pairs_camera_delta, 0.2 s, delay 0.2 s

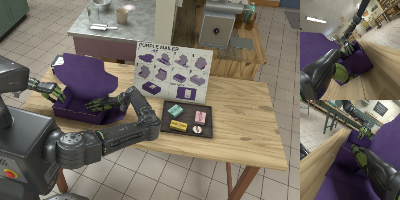R -247 87 1389, -34 75 57, -93 -38 -5, 26, tips 49 106 75, 27 141 101, 4 153 102, -18 145 97, -40 124 84. L -484 8 1399, 53 68 51, -82 26 51, 29, tips 15 -27 124, 23 -70 125, 6 -71 124, -10 -43 58, -22 -40 56. Base. Camera 1051, 5 -71 -70

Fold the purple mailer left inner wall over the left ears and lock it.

R: position x=+0 y=+2 z=+2 rotation rx=-0.4 ry=+0.0 rz=+0.0 grip=+1 thumb thumb_x=-1 thumb_y=+0 thumb_z=+0 index index_x=+0 index_y=+3 index_z=-4 middle middle_x=+0 middle_y=+0 middle_z=+0 ring ring_x=+0 ring_y=+0 ring_z=+0 little little_x=+0 little_y=-2 little_z=+2 | L: position x=+1 y=+5 z=+4 rotation rx=-0.7 ry=-0.3 rz=+0.7 grip=+29 thumb thumb_x=+0 thumb_y=+13 thumb_z=+1 index index_x=+0 index_y=-16 index_z=+0 middle middle_x=+0 middle_y=-16 middle_z=+1 ring ring_x=+0 ring_y=+2 ring_z=+11 little little_x=+0 little_y=+0 little_z=+2 | base forward=+0 left=+0 turn_left=+0.0
